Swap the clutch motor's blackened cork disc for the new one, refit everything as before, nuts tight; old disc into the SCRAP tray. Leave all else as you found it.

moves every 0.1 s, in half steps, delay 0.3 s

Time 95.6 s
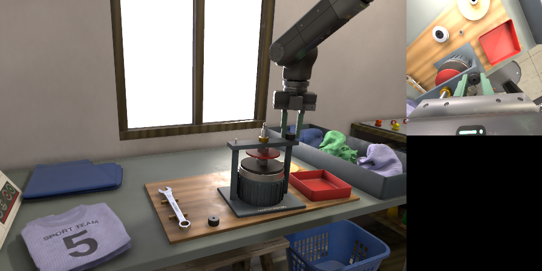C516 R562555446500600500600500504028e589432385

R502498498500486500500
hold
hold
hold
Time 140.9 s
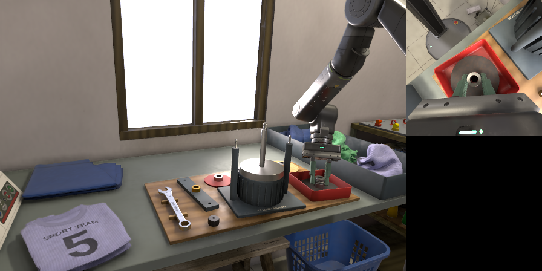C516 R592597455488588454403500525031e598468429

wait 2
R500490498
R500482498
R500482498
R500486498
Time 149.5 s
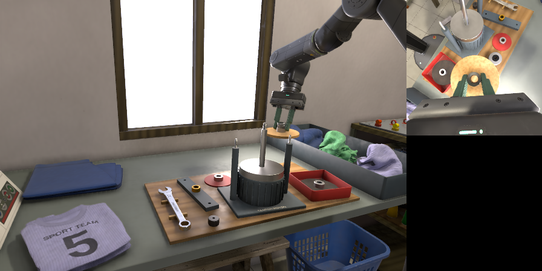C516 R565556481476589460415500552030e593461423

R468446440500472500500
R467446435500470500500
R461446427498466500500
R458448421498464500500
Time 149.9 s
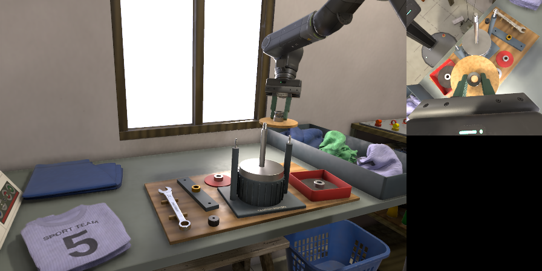C516 R558545470484589456406500534030e589453413

R456454417500462500500
R456462415500462500500
R459482425500466500500
R468504440500472500500
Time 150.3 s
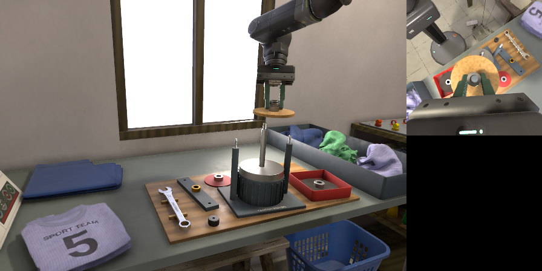C516 R549534453497589454400500507030e584444401

R481520462498480500500
R491524481498488500500
R498516494
R502504498
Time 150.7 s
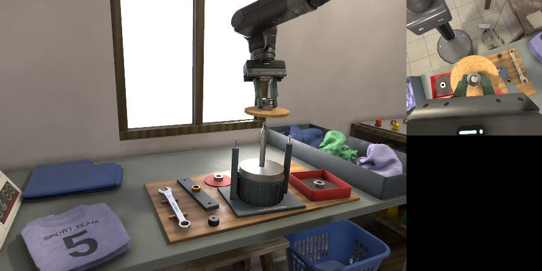C516 R541534440507588454401500485030e579442394

hold
hold
hold
hold
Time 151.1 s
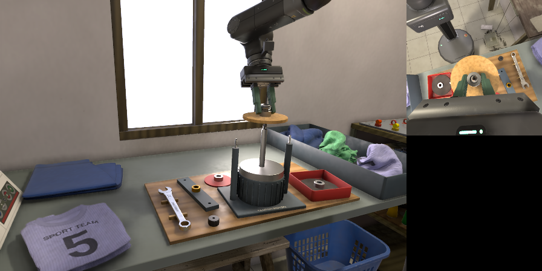C516 R541536439508588454401500483030e578443394

hold
R504498498
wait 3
R502512500
R502526500
R502532498500498500500
R502530498
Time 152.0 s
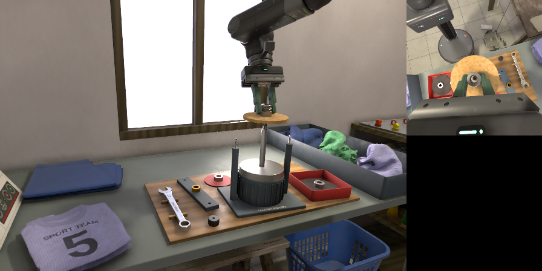C516 R541536439508588454401500483030e578443394

R502530498
R502530498
R502532500
R502532500
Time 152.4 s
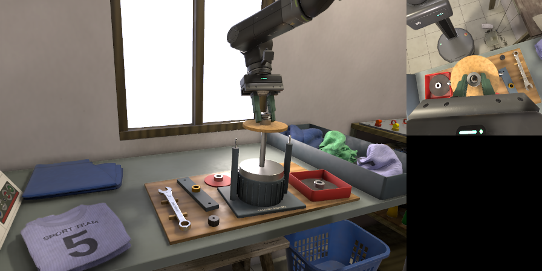C516 R541543439509588454402500483030e577445396

R502538498
R502544498
R502550500
R502552500
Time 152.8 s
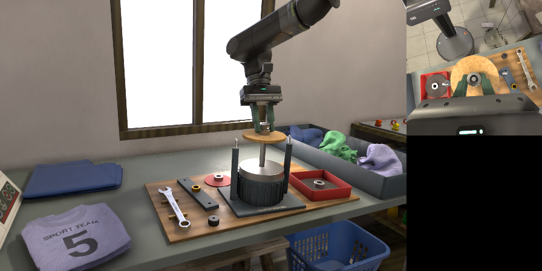C516 R541551439509588454402500482030e574449399

R502554498
R502552498
R502542498
R502528498
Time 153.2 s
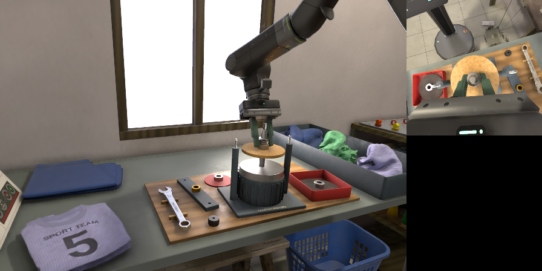C516 R541563439509588454402500482030e571454403

R500512498
R500502498
hold
hold
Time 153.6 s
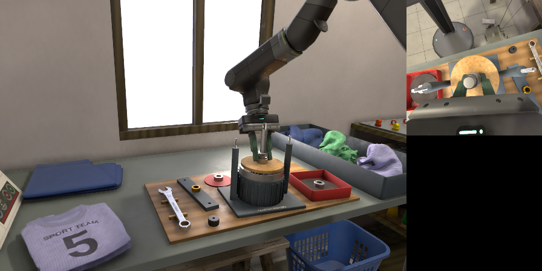C516 R542571439509588454402500482030e569457405

R502502498500500500515
hold
hold
hold
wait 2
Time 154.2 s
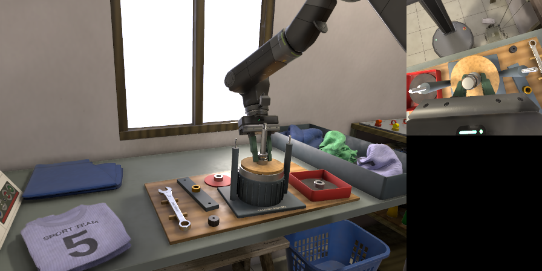C516 R541572439509588454402500482045e569458405

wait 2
R500478500
R500456500
R502436498
R502422498
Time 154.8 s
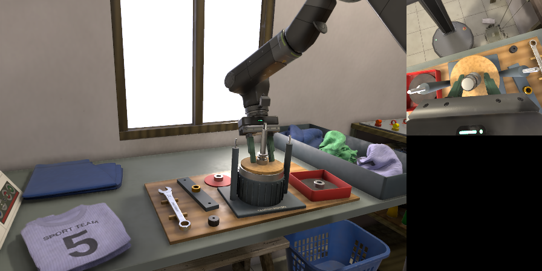C516 R542572439509588454402500482045e569458405

R502414500
R502414500
R502416498
R500422500
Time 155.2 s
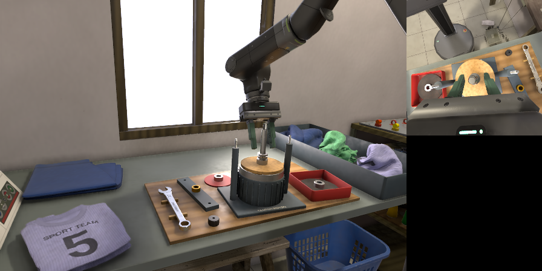C516 R541557439509588454402500483045e574449399

R496444506504496502500
R487472513508490503500
R474510524510482503500
R463544535514478503500
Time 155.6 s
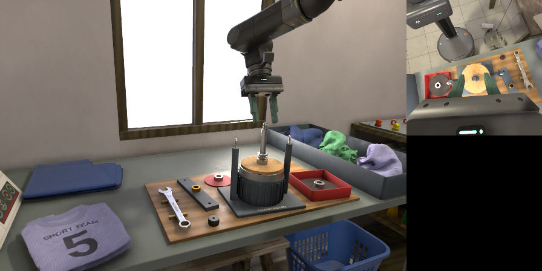C516 R541539439508589454402500482045e577443394

R461566541516474505500
R461576541518472507500
R461580541518472507500
R463582539517472509500
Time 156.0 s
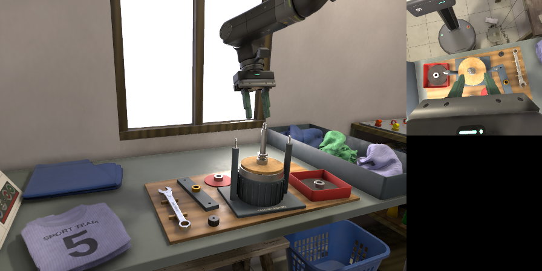C516 R535544446512592464405500469045e571450397

R463582539519470511500
R463582539519470511500
R463584537517472511500
R465584538515472513500
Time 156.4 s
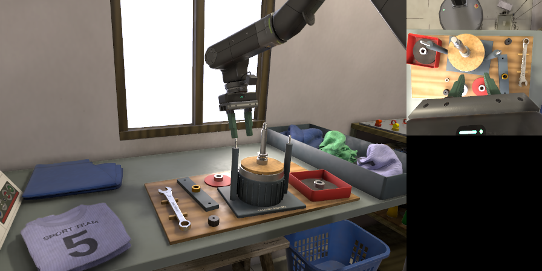C516 R526562455513597478414500449045e562460401

R467582538515470515500
R469580536515472515500
R474564528511478511500
R483544519507484509500
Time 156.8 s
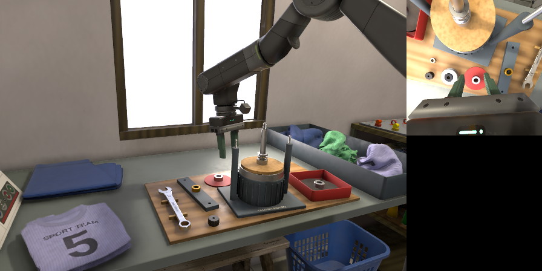C516 R518578463508599491426500433045e557469404

R493522508
R500506502502498502500
hold
hold
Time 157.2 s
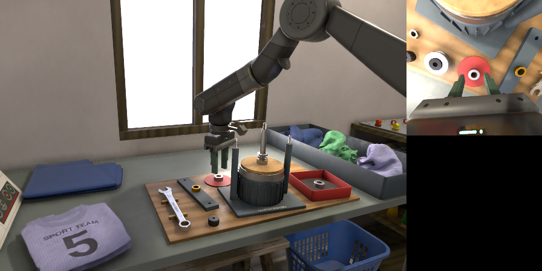C516 R512593469501600500439500421045e553479408

R502512498
R504526498
R502526500
R502518500
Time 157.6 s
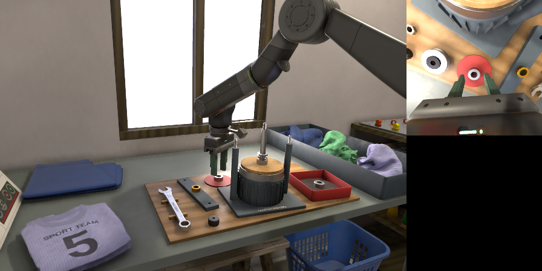C516 R512594469500600500439500420045e553479408

hold
hold
R502498500500500502460
R502498498500500502460
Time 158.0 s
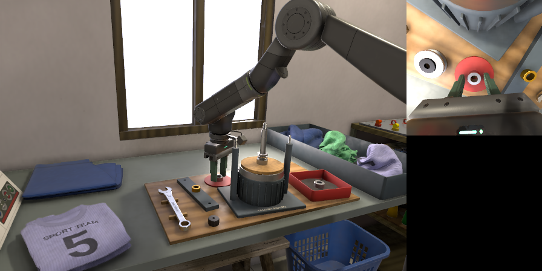C516 R512600469501600500439500421045e552482409

R502498498500500500460
R502498498500500500460
R502498500
hold
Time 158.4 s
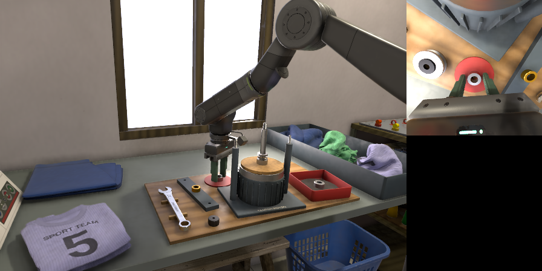C516 R512599469500600500439500421031e552482409

hold
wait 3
R502474498500496500500
R502446498500490500500
R502418496500484500500
